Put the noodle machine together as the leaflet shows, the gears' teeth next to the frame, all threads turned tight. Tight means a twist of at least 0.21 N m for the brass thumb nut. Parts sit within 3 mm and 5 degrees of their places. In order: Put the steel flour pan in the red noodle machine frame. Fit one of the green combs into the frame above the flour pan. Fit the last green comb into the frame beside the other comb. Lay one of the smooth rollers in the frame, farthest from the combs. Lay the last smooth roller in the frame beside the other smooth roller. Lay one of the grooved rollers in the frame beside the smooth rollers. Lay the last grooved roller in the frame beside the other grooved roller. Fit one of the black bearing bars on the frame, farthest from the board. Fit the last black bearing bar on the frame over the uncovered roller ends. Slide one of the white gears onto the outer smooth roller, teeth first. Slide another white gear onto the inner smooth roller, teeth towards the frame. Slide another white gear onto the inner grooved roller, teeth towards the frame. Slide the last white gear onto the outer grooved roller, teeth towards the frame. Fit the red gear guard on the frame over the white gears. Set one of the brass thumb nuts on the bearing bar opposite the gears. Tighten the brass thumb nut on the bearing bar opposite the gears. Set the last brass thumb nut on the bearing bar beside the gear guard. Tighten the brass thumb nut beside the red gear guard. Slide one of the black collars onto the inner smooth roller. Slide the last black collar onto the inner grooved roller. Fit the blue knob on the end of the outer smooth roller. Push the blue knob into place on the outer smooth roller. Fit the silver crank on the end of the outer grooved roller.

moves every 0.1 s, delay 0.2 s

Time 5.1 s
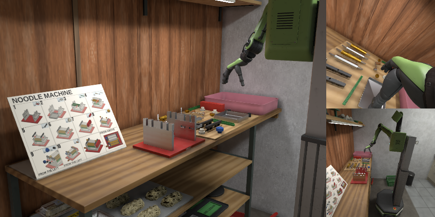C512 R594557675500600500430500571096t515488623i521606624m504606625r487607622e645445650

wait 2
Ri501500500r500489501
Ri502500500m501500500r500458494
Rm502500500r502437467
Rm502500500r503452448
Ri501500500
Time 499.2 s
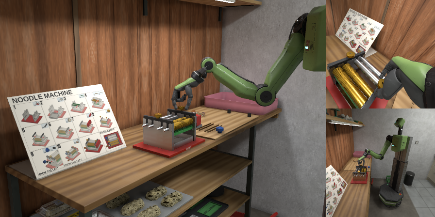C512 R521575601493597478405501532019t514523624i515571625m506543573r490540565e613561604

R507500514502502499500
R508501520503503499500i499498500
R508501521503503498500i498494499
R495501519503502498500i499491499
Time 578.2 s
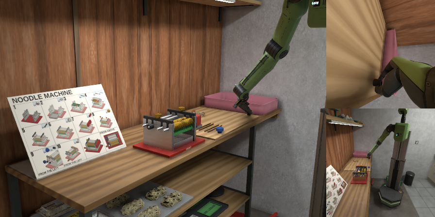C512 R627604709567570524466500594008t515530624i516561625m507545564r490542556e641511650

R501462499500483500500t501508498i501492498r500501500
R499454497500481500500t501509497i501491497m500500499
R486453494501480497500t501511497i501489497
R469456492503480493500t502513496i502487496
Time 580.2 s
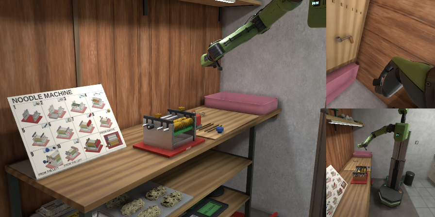C512 R571535700556522580417522551007t516531624i517560625m507545563r490543556e624481670

B500500521
B500500538
R499499498 B500500552
R498499498 B500500562
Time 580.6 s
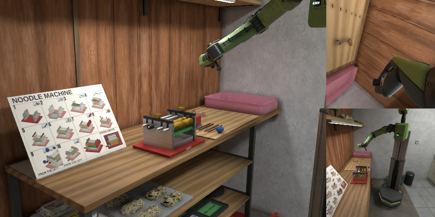C512 R566535697552522582415522548007t516531624i517560625m507545563r490543556e621480669

B500500569
R500500499 B500500573
B500500573
B500500569
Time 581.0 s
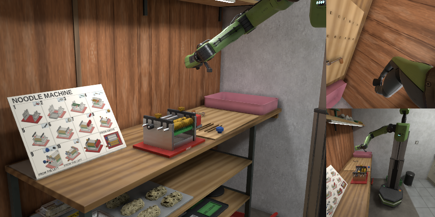C512 R542535674536522591408522531007t516531624i517560625m507545563r490543556e603480659

Rt503517495i501486496 B500500563
B500500553
B500500540
R501500501t502515495i503484494 B500500524
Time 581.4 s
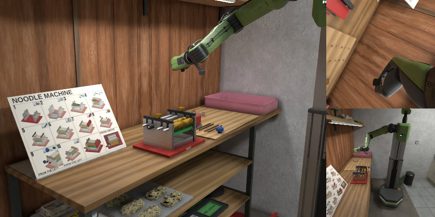C512 R522535646518522596403522513006t516532624i515561625m507545563r490543556e584480643

B501500510
R501500502 B506500503
B517500504
B529500509
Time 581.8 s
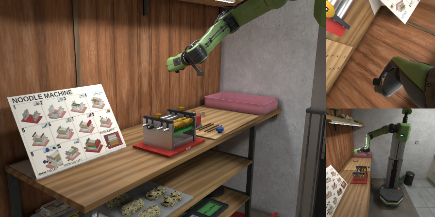C512 R516535637511522597403522507006t517532624i516561625m507545563r490543556e577480635

B540501513
Rt500515495 B549501517
B557501518
B563501520
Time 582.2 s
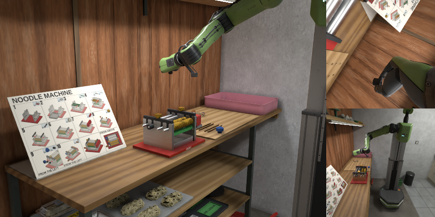C512 R508535626509522597402521504006t517532624i516561625m507545563r490543556e568480625

B566501522
B568501523
B567501522
B565501522
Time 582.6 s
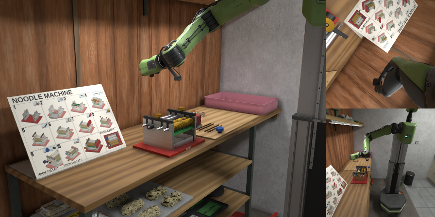C512 R484535592503522598402522498006t516532624i516561625m507545563r490543556e547480600

B560501521
B553501518
B545501515
B536501511
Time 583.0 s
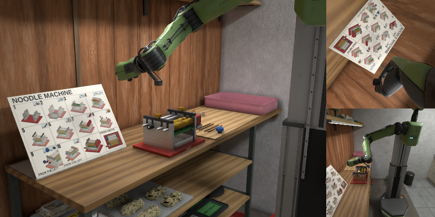C512 R464535560496522598403522492006t516532624i516561625m507545563r490543556e527480571

B524501508
B512500503
hold
hold
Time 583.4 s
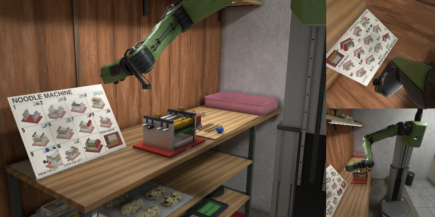C512 R455535543493521597403522489006t516532624i516561625m507545563r490543556e516480554

hold
hold
hold
R505508505504501493500
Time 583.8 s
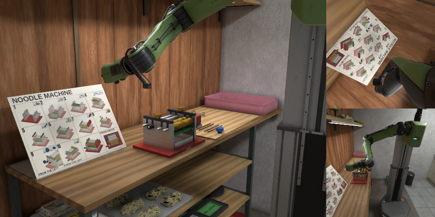C512 R456535544493522597403522489006t516532624i516561625m507545563r490543556e516480553

R513516513509503484500
R521525519512504476500
R527531519514503469500
R533538515514502462500
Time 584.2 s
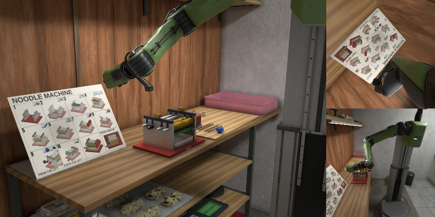C512 R459539547499514599407537494006t516532624i516561625m507545563r490543556e518484553

R538542510513501457500
R538541505510500458500
R536537501507498461500
R531532496504497466500
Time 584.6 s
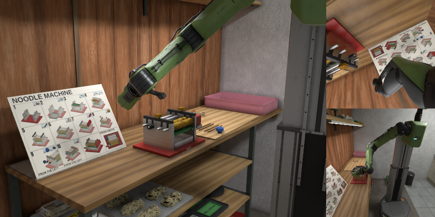C512 R472552553504496600435576506006t516532624i516561625m507545563r490543556e526499549

R526527494502497471500
R520521493501497477500
R515516494500498483500
R509509497500499491500
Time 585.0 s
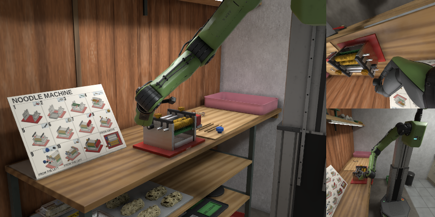C512 R486567552495488599484598511006t516532624i516561625m507545563r490543556e534510542

hold
hold
Rt499515495
R500500499
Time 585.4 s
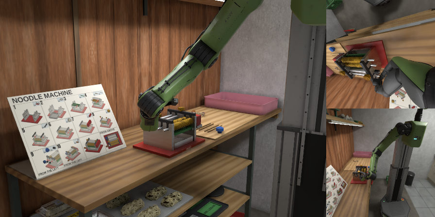C512 R489570551492488599495599512006t516532624i516561625m507545563r490543556e536513540

hold
hold
Rt502510497i501489496r500500499
Rt502505499i500494498
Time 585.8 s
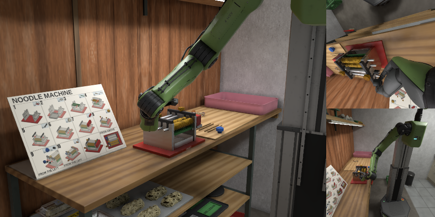C512 R489570551492488599495599511006t514532624i516561625m507545563r490543556e536513540

Rt503506499
R500506502499500499500r500500501
R501518504497499499500t501507498m500500501
R503528506494498499500
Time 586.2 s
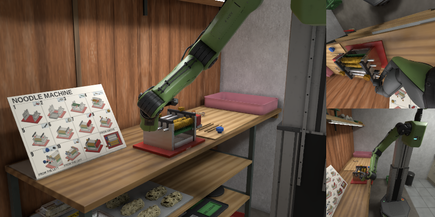C512 R489570551492488599495599511007t515531624i515561625m507545563r490543555e536513540

R503533507493498499500
R503532507493498499500t500508498i501493498
R502527505494498499500t500509498i501491498
R501518503496498499500t501511497i502489497m500500499
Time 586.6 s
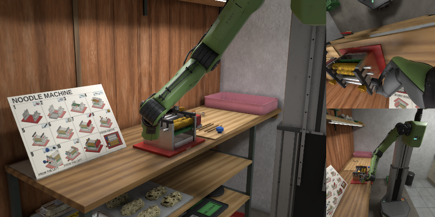C512 R490581553490495599497600505007t516531624i515561625m507545564r490543556e538515538

R501509501t501511497i502488496r500500499
Rt501506498i501493498
hold
Rm500500501r500500501
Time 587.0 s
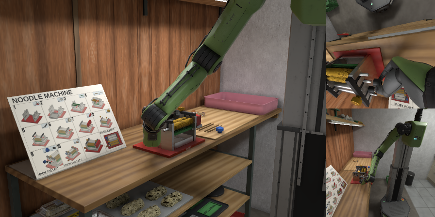C512 R490589555488501599498600499007t515531624i516561625m507545563r490543556e539517536

hold
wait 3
R501499500500500499500
R502499500501500498500
hold
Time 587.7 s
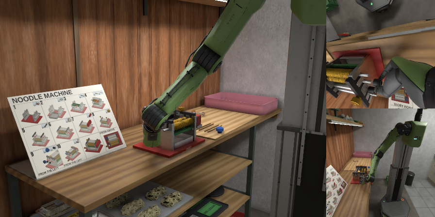C512 R490589555488501599498600499007t515531624i515561625m507545563r490543557e539517536

R502500501500499499500
R503500503
R504500505501500500500
R504500504
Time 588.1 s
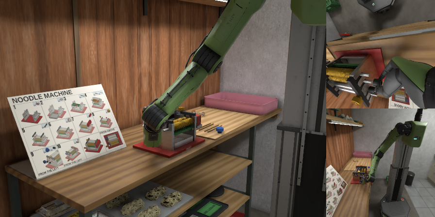C512 R491589555487500599500600500007t515531624i515561625m507545563r490543557e540517536

R504500504
R503500504500500501500
R504500505
R504499506501500501500t502508498
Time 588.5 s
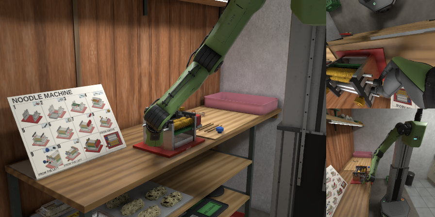C512 R492589557487500599500600500007t515531624i515561625m507545563r490543557e540517537

R505500506t502509498i501491497
R504500505t501506499i501494498
R505500505t501507498i501491497r500500499
R506499505t503509498i502490497m500500499
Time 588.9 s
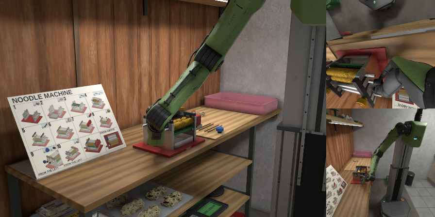C512 R493589559487499599498600501006t515532623i515561625m507545563r490543557e541516539

R506499505501500501500t503511497i502488496
R506500505t503513497i502486496
R505500503t504514496i503485495
Rt504515495i503484494
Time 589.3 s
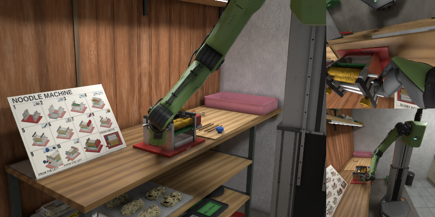C512 R495589561487498599498600502006t514532624i515561625m507545563r490543556e542516541

hold
hold
hold
R501499500
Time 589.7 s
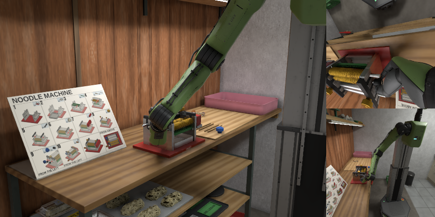C512 R496589562487498599498600502006t515532624i516561625m507545563r490543556e543516542

hold
hold
hold
hold
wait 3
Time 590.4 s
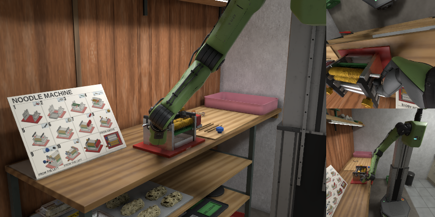C512 R495589562487498599498600502005t516532624i516561625m507545563r490543556e543516542

Rt502510497i501489497
Rt500503499i500497499
Rt500499500i500501500
R500500500t500498500i500502500
Rt500497500i500502500
Rt500496500i500503500
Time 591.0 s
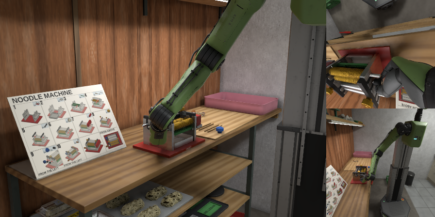C512 R496589562487498599498600502007t515531624i515562625m507545563r490543556e543516542

Rt500497500i500503500m500500501
Ri500503500m500499505r500498505
Rt500499501m500498507r500497506
Rt500499501m499499507r500498507
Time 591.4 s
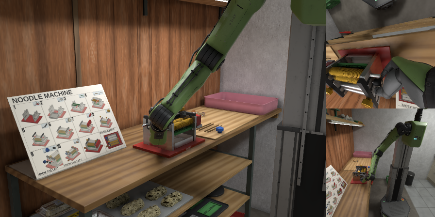C512 R496589562487498599498600502012t515528624i515565625m507545563r490543556e543516542

Rt500499500i500501500m499500503r500499505
Rt500499500m500500502r500500504
Rm500500502
hold
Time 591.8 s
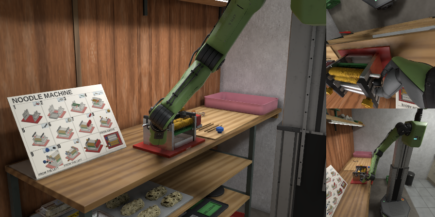C512 R496589562487498599498600502014t515526624i515568625m506543570r490540564e543516542

Rm500500502
R501500497m500500502
R503500484498501499500m500501502
R505496473
R504481476500500501500
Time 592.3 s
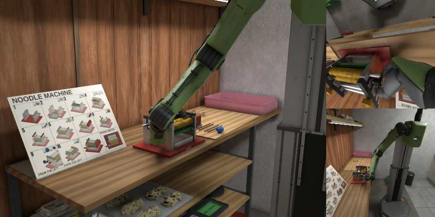C512 R496589562487498599498600502015t515525624i515569625m506543573r490540566e543516542

R503467486504498502500
R502458496506497503500
R501457501507497503500
R500463502507498503500
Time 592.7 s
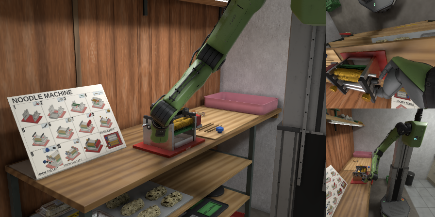C512 R497582553486497599497600502016t515525624i515569625m506544574r490540566e543515543

R500472500506498502500
R500484500
hold
hold
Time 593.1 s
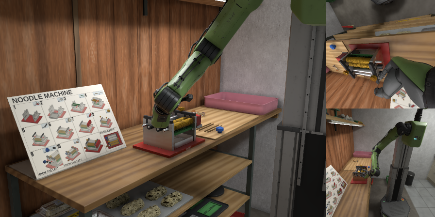C512 R497567553483489598493599510016t515525624i515569625m506544574r490540566e541510550

hold
hold
hold
Rt500499500i500502500m500500501
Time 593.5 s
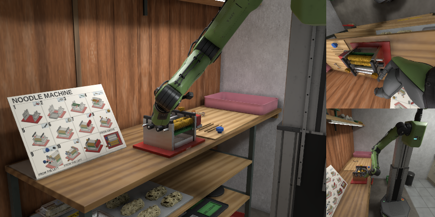C512 R497565553482487598493599512016t515525624i515569625m506544574r490540566e541509551

Rt500490502i501512502m499501514
Rt500477502i501524502m498515536
Rt500469499i505528500m499545546
Rt500474496i507523496m500557533
Ri506513497m502542512
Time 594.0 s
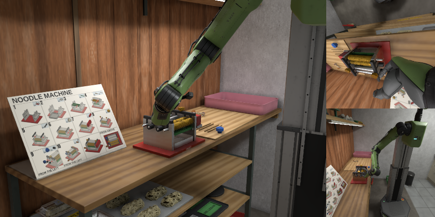C512 R497565553482487598493599512035t515514627i516583628m505546593r490540566e541509551

Rm502522501
hold
hold
R496502490495500507500t500506501i500495501m500498499
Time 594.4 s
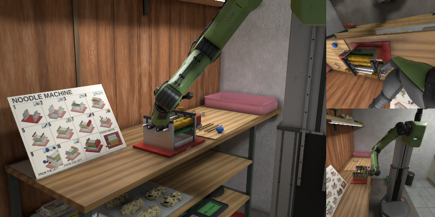C512 R497565553482487598493599512096t515489623i523604625m506601626r490540566e541509551

R491504479489501514500t500517502i500486501m500489500
R487506468483502519500t500517502i500486501m500489500
R485506460478503523500t500514501i500489500m500488500
R483505449471504527500t500512500i500489500m500488500
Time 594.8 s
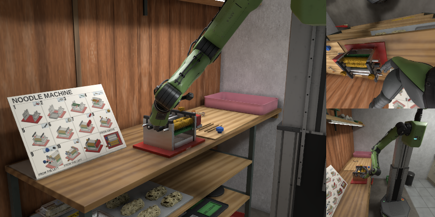C512 R496566550483491598486599507096t515492623i523602625m507604625r490540566e540509550

R482502441466506528500t500511500i500489500m500488500
R484498434462508527500t500504500i500490500m500488500
R485493430460509524500t500502500i500495500m500495500
R488486428458509521500t500502500i500497500m500495500
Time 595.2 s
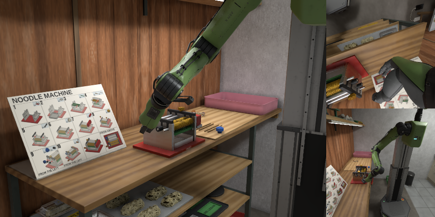C512 R489569532486522597453584475059t515512625i523584626m507587625r490540566e538509548

R491481429458509517500t500498500i500499500m500499500
R496478435461509513500t501509499i500494499m500494499r500500499
R499477443465508509500t500502500i501499500m500498500r500500501
R501477453470506506500t501510498i500496499m500495499r500500499
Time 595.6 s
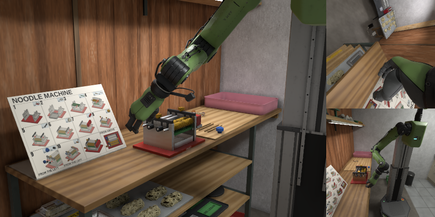C512 R483567501483567572425539446047t515516625i523577626m507578625r490540566e536508547

R502480462476504504500t500498500i500502500m500501500r500500501
R503483471481503502500
R502487478486502501500
R501492488492501501500
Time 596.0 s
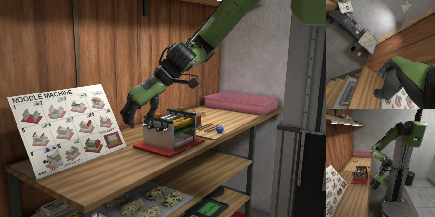C512 R483557475479592532417499445036t515522624i523573625m507574625r490540565e534508545

Rt500499500i500501500
hold
hold
R501500500500500500500
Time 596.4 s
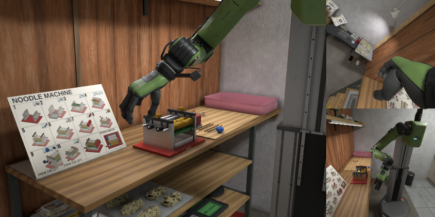C512 R483554469478596519415491447043t515518624i523576625m507576625r490540566e533508545

hold
B500500496
R500500500 B500500490
B500500481
B500500473
R500500501 B500500466
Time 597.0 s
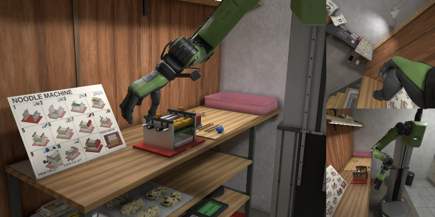C512 R483554470478596519415491448043t515518624i524576625m507576625r490540566e534508546

B500500460
B500500453
B500500446
R500500501 B500500440
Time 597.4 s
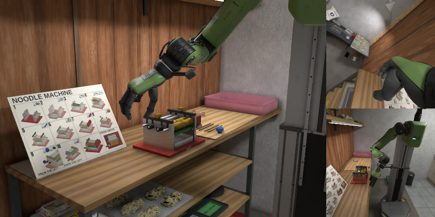C512 R481554484480596521410491456043t515518624i524576625m507576625r490540566e539508554

B500500435
B500500430
B500500426
B500500422
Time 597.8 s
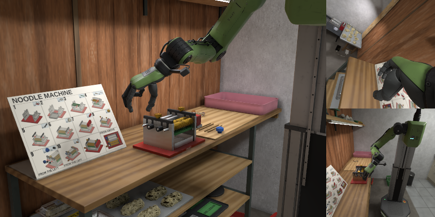C512 R481554508484596525404491472043t515518624i524576625m507576625r490540566e550508568

B500500419
B500500416
R501499501 B500500415
B500500414
